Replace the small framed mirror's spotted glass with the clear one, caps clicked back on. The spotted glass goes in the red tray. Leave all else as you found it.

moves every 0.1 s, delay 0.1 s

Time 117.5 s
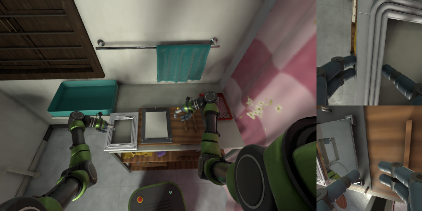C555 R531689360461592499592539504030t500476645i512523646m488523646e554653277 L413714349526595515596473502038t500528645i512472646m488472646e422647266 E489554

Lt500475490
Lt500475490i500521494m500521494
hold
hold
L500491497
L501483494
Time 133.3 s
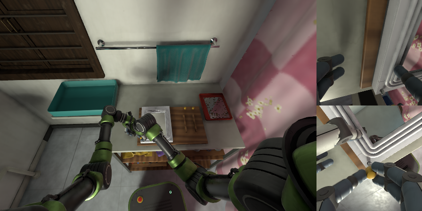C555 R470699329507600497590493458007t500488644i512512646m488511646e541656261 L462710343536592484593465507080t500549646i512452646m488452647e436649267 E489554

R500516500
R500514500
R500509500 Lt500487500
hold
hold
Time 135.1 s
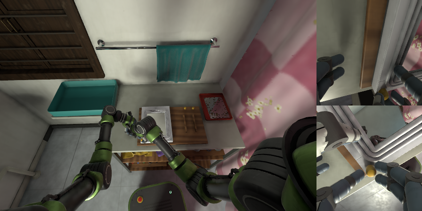C555 R470703329507600497590493457019t500482645i512518646m488518646e541656261 L462710343536592484593464507080t500549646i512452646m488452647e436649267 E489554

Rt500499501i500499500m500500501
Rt500503499i500497499m500497499
Rt500501500i500499500m500498500
Rt500503499i500498499m500497499
Rt500501501i500498501m500498501
Rt500503501i500496501m500496501
Rt500503501m500496501
Rt500505500i500495500m500494500
Rt500505500i500494500m500494500
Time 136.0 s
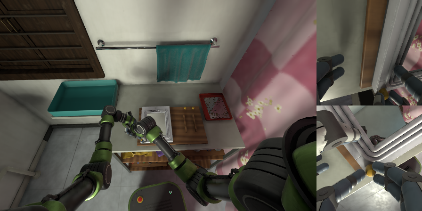C555 R470703329507600497590493457009t500486646i512512647m488512647e541656261 L462710343536592484593464507080t500549646i512452646m488452647e436649267 E489554

Rt500505500i500494500m500493500 Lt500487499
Rt500502499i500498499m500497499
Rt500505497i500496497m500495497
Rt500506497 Lt500488500
Rt500507497i500496498m500494497
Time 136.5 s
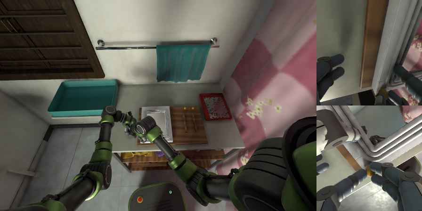C555 R470703329507600497590493457003t500489645i512509646m488509647e541656261 L462710343536592484593465507080t500549645i512452646m488452647e436649267 E489554

Rt500506498i500496499
hold
Lt500488501
hold
Rm500494498
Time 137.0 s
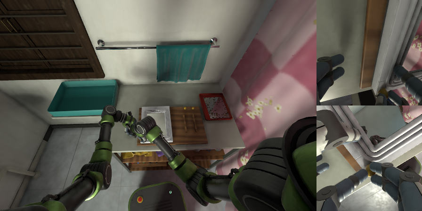C555 R470703329507600497590493457003t500489645i512509646m488509647e541656261 L462710343536592484593465507080t500549645i512452646m488452647e436649267 E489554

R499502500
R500505500
R500507500
R500510500t500506498i500494498
R500513500m500493498
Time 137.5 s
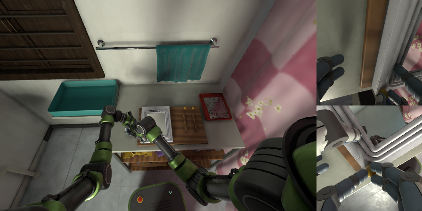C555 R470704329507600497590493457003t500490645i512510647m488509647e541656261 L462710344536592484593465507080t500549645i512452646m488452647e436649268 E489554

R500515499 Lt500488501
R501516499t500507498
Rt500507497i500492497m500491497
hold
hold
hold
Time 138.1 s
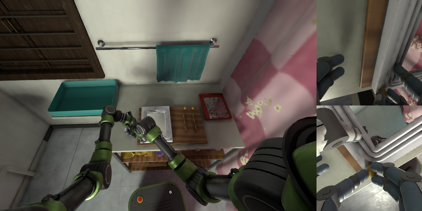C555 R470704330506600498590493457003t500491644i512511646m488510646e541656262 L461710344536592484593465507079t500549646i512452646m488452647e436649269 E489554

hold
R501511499
R501507499 Lt500489501
R501504500
R501501500t500505498i500494498m500493498 Lt500489500
Rt500502499i500498499m500498499 Lt500489500
R501501499t500499500i500501500m500501500
Rt500498500i500503500m500503500
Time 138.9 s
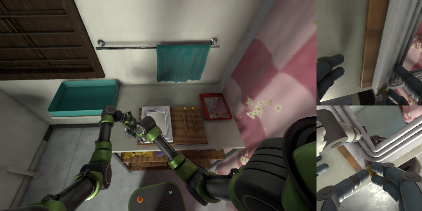C555 R470704329507600497590493457003t500490644i512511646m488510646e541656261 L462710344536592484593464507080t500549646i512452646m488452647e436649268 E489554

Rt500497500i500504500m500504500
Rt500496500i500505500m500505500
Rt500492501i500507501m500508501
R500501500t500491501i500507500m500507500
Rt500494501i500503500m500504500
Rt500498501i500501500m500501500
